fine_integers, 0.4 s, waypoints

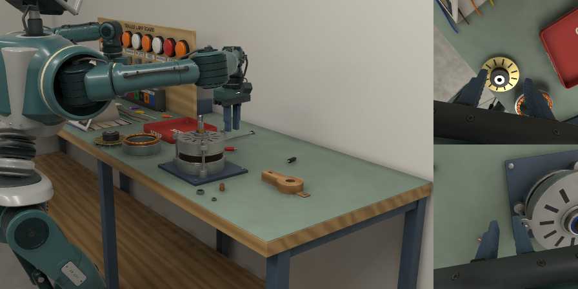R 530 -199 970, 0 -1 -100, -99 -11 0, 22. L 380 275 1018, 2 0 -100, 71 -71 1, 56. Base. Camera -466 -1493 1412, 56 77 -29, 81 -59 0
53002,-19932,96959,23364,-20976,87,2193,38023,27463,101773,28966,11983,222,5576,0,0,0

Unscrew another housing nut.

51437,-17438,96991,23388,-21019,103,2200,37957,27473,101790,28961,11980,228,5576,5,18,5
